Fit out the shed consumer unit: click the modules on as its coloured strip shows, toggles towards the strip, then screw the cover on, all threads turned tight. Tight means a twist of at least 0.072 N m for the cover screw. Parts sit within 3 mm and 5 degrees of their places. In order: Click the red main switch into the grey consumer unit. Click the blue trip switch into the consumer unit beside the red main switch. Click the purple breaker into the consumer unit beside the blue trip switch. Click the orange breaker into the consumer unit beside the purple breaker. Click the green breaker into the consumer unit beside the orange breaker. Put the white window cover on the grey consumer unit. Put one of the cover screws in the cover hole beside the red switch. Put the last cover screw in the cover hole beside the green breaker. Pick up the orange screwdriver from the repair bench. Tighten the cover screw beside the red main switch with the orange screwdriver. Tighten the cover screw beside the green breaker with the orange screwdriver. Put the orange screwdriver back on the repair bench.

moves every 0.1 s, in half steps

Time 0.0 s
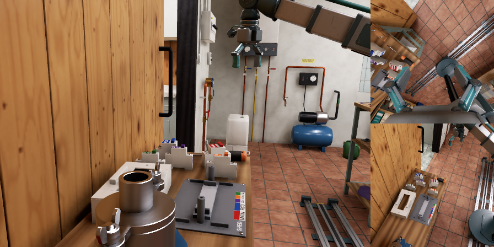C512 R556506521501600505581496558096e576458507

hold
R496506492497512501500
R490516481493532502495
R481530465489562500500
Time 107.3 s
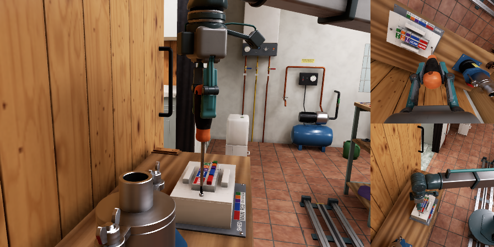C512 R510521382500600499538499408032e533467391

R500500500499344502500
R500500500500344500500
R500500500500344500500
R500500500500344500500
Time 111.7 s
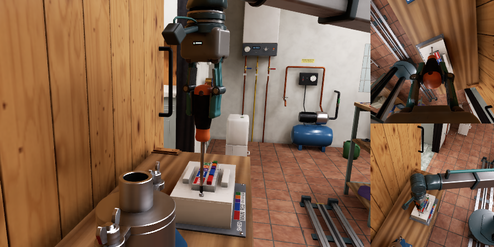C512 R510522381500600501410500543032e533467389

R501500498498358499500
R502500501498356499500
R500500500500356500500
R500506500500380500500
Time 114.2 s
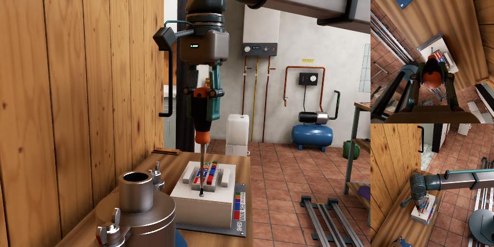C512 R510523381501600501422500562032e533468390

R503450510499412502500
R506438519499382502500
R511458529500362500500
R506486536501354498500
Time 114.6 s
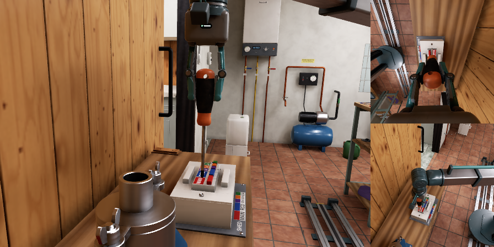C512 R510515384500600501400500504032e534461392

R508494543501350498500
R512494549499350497500
R511498551499350497500
R510502550501350498500
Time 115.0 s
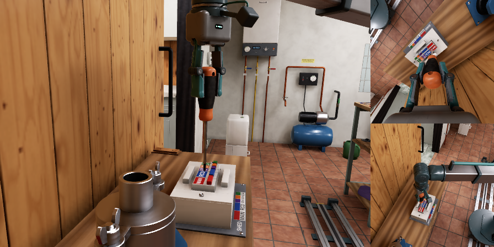C512 R512514392500600500429500430032e535461398

R510500550501348498500
R510500548501348498500
R510500550501348498500
R510500550501348498500
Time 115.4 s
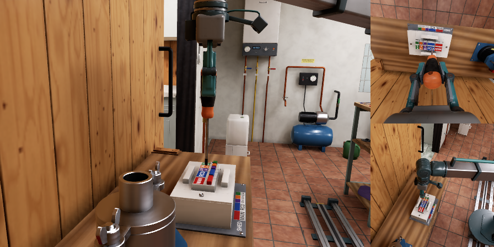C512 R513514400501600501504501400032e537461405

R511500551498348499500
R511498551498348499500
R510500550498348499500
R510500550500348500500
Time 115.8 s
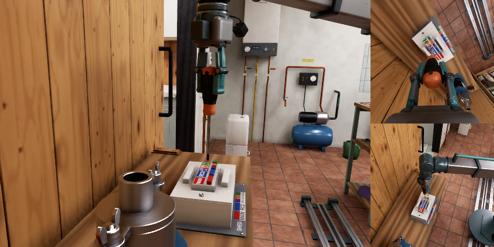C512 R515514408501600500577500436032e539461413

R510500548500348500500
R510500550500348500500
R510500550501348498500
R510500550501348498500
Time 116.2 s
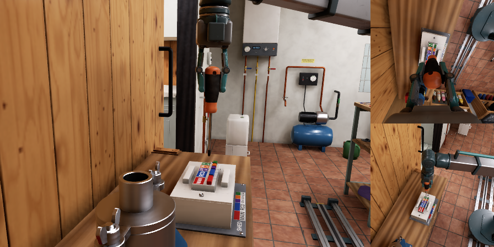C512 R516514416501600500599499515032e540461419

R511498551500348500500
R510500548498350499500
R509502539498352499500
R505506527500358500500
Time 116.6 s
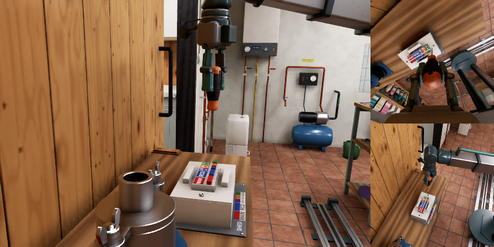C512 R518514424501600500556500583032e542461426

R503508514500380500500
R502508507500408500500
R501506503500444500500
hold
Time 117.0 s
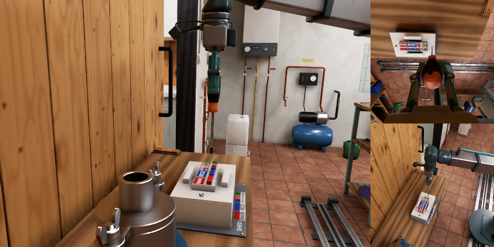C512 R518516425500600500513500599032e542462428

R500500500
hold
hold
hold
R500512500500502500500
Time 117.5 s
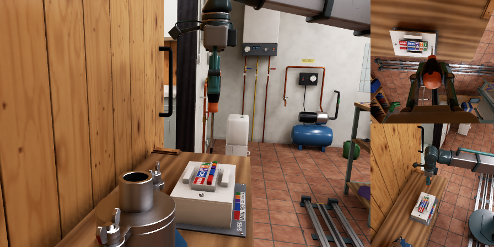C512 R518516425500600500508500600032e542462428

R502524501500504500500
R502532501501506498500
R502532501
R501528498
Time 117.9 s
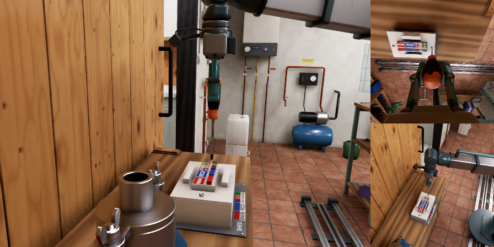C512 R518520425501600501511499599032e542466428

R501524498500510500500
R500516500500546500500
R502508501500588500500
R499508502498624499500
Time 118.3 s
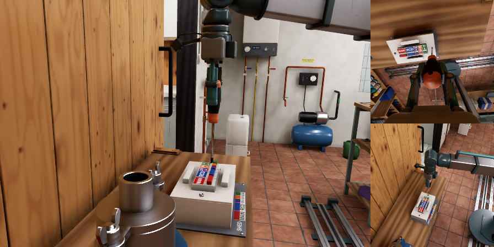C512 R518522425501600500538499593032e542468428

R500508500498642499500
R500508500500648500500
R500508500500650500500
R500508500500652500500
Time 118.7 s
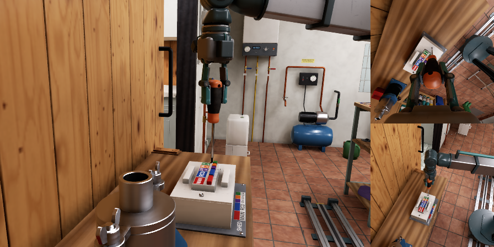C512 R519522425501600500593499537032e543468428

R500508500498652499500
R500508500498652499500
R500508500500652500500
R501508498500652500500
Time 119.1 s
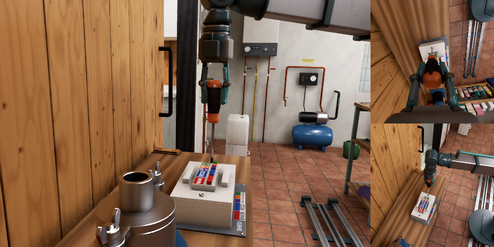C512 R519522425500600499590499457032e543468429

R501508498500652500500
R500508500500652500500
R500508500500652500500
R500508500500652500500
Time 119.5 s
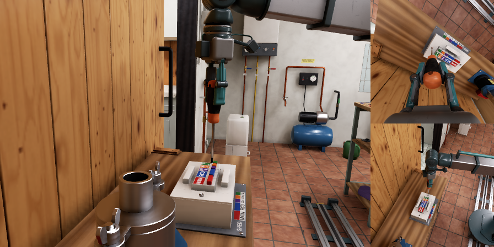C512 R519522425500600499529499404032e544468429

R498508499500652500500
R498508499500652500500
R498508499500652500500
R498508499500654500500
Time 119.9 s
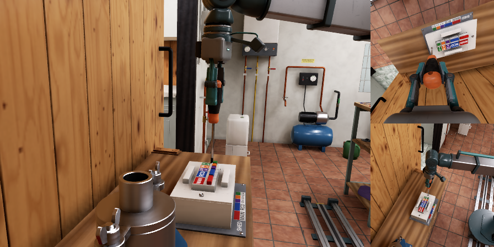C512 R519522425499600500449499414032e544468428

R498508499500654500500
R498508499500652500500
R498508499500652500500
R498508499500652500500
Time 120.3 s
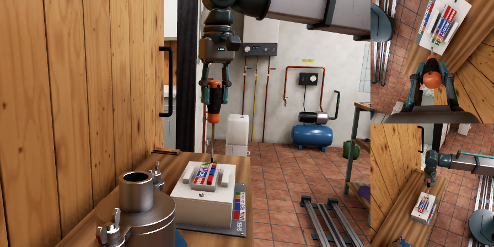C512 R519522425499600500402499480032e544468428

R498508499500652500500
R498508499500652500500
R498508499500652500500
R498508499500652500500
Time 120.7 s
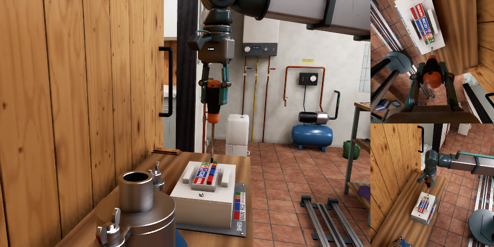C512 R519522425500600501419499559032e543468427

R498508499500644500500
R500508500500606500500
R500508500500562500500
hold
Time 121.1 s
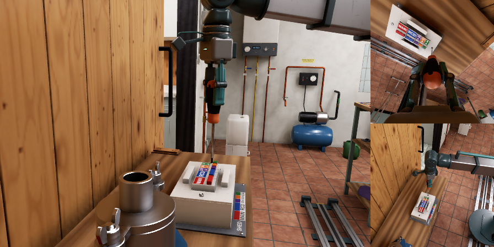C512 R519522425500600501463499593032e543468427

hold
hold
hold
R498500499498502499500
R498492499498496499500
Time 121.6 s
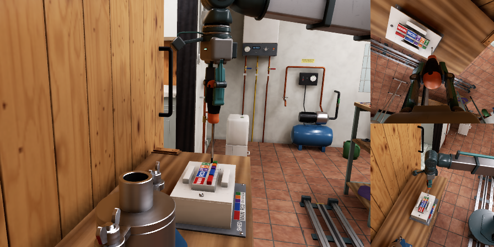C512 R518522425500600501465499594032e543468427

R500490500500454500500
R500490500500404500500
R503492499500366500500
R500498500500350500500
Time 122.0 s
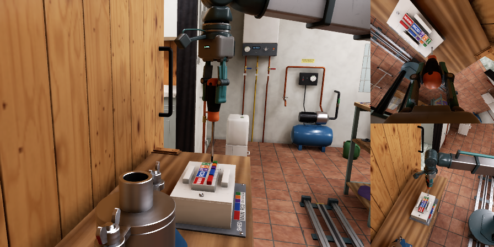C512 R518521425500600501432499573032e543467427

R500500500500346500500
R502500501500344500500
R502500501500344500500
R502500501500344500500
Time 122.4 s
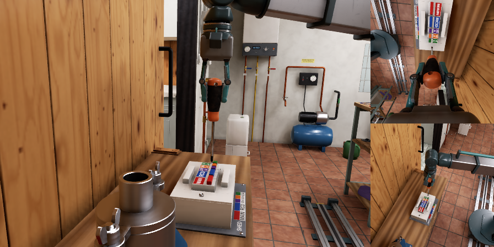C512 R519521425499600501400499497032e544467428

R502500501500344500500
R500500500500344500500
R500500500500344500500
R500500500500344500500
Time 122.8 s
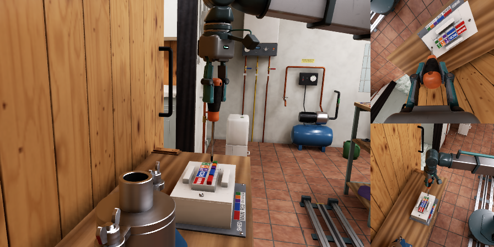C512 R519521425499600500437499422032e544467428

R500500500500344500500
R501500503500344500500
R499500502500344500500
R499500502500344500500
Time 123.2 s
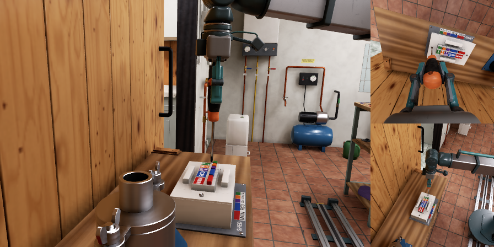C512 R519521425499600499518499402032e544467429

R499500502500344500500
R499500502500344500500
R500500500500344500500
R500500500500344500500
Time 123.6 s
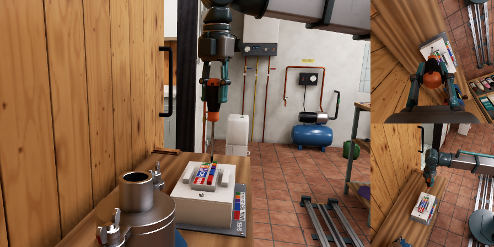C512 R519521425500600499586499449032e543467429

R498500499500344500500
R498500499500352500500
R500508500500392500500
R500514500500446500500
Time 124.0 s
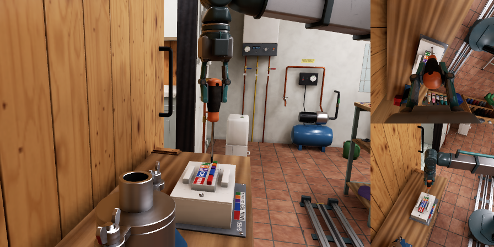C512 R518521425501600499596499526032e542467428

R500514500500522500500
R500508500500586500500
R500508500500630500500
R500508500500650500500
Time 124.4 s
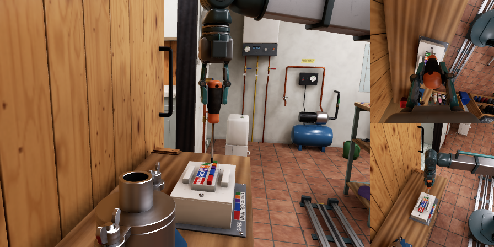C512 R519522425501600499600499500032e543468429

R500508500500656500500
R500508500500658500500
R500508500500658500500
R500508500500658500500
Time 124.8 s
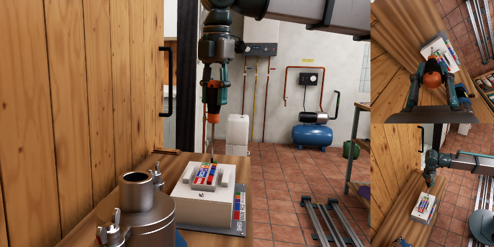C512 R519522425500600499566499425032e543468429

R501508498500658500500
R501508498500658500500
R499508497500660500500
R498508499500660500500
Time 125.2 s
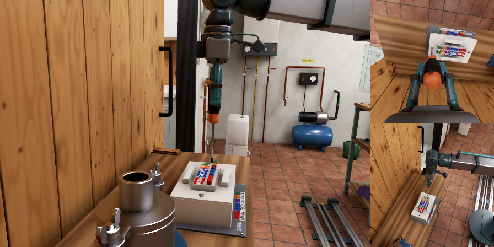C512 R519522425499600499486499401032e544468428

R498508499500660500500
R498508499500658500500
R498508499500658500500
R498508499500658500500
